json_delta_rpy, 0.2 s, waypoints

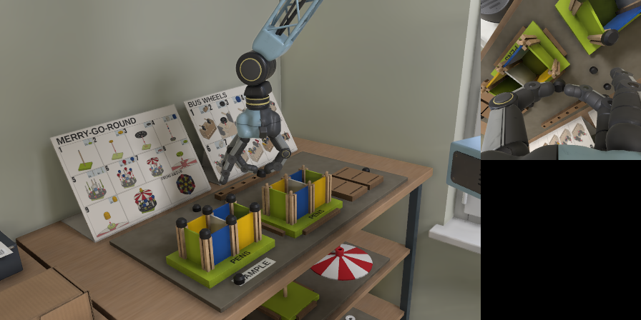R 656 366 155, 1 0 -100, 37 93 0, 16, tips 0 -23 160, 30 98 175, 0 15 160, -30 94 176. Camera -377 848 627, 86 -36 -36, -40 -91 -5

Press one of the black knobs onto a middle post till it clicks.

{"arm": {"position": {"x": 6.2, "y": -48.0, "z": 0.3}, "rotation": {"roll": -0.3, "pitch": 0.2, "yaw": -0.3}, "grip": 0.01, "thumb": {"thumb_x": 0.0, "thumb_y": 24.3, "thumb_z": -16.4}, "index": {"index_x": 0.0, "index_y": 0.2, "index_z": 0.0}, "middle": {"middle_x": 0.0, "middle_y": -32.0, "middle_z": -23.0}, "ring": {"ring_x": 0.0, "ring_y": -0.1, "ring_z": 0.1}}}
